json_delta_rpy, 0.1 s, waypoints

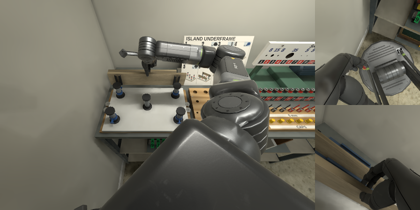R 462 -408 974, 0 0 -100, 71 -71 0, 11, tips 14 32 124, 24 57 125, 5 58 125, -11 43 56, -22 42 51. L 101 145 789, -61 -35 -71, -75 -2 66, 96, tips 15 12 123, 21 -106 124, 4 -106 125, -13 -107 122, -28 -104 102. Base. Head -46 54. Camera 47 -55 1417, 40 -42 -82, -72 -69 1

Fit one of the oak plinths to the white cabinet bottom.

{"right": {"position": {"x": -5.2, "y": 8.7, "z": -0.7}, "rotation": {"roll": -2.4, "pitch": 0.3, "yaw": -1.5}, "grip": 0.00, "thumb": {"thumb_x": 1.9, "thumb_y": 21.8, "thumb_z": -7.9}, "index": {"index_x": -1.9, "index_y": -9.3, "index_z": -4.2}, "middle": {"middle_x": -0.2, "middle_y": -9.4, "middle_z": -4.4}, "ring": {"ring_x": 0.7, "ring_y": -0.6, "ring_z": -0.5}, "little": {"little_x": 0.8, "little_y": -0.9, "little_z": 0.1}}, "left": {"position": {"x": -0.2, "y": 0.1, "z": 0.0}, "rotation": {"roll": -0.3, "pitch": -0.4, "yaw": -0.1}}, "base": {"forward": -0.3, "left": 0.4, "turn_left": 0.0}, "head": {"pan": 0.1, "tilt": -0.1}}
